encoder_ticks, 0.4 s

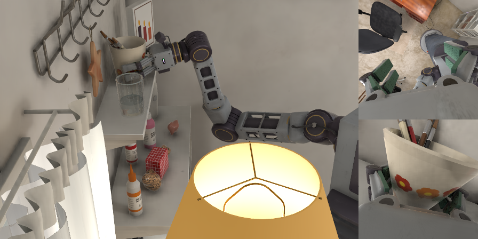R joints 31 68 30 110 35 -85 20, 487 -696 344, 80 -57 -18, -58 -82 0, 98. L joints 5 144 40 91 -26 115 -144, 334 255 376, 0 0 -100, 0 -100 0, 112. Torso joints 489. Camera 1270 422 934, -57 -65 -50, -73 68 -4
2402,2817,2392,3302,2441,1080,2276,98,2109,3681,2498,3087,1751,3360,404,112,489

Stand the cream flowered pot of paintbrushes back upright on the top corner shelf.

2398,2813,2395,3305,2438,1079,2274,80,2109,3680,2497,3088,1751,3361,405,112,489
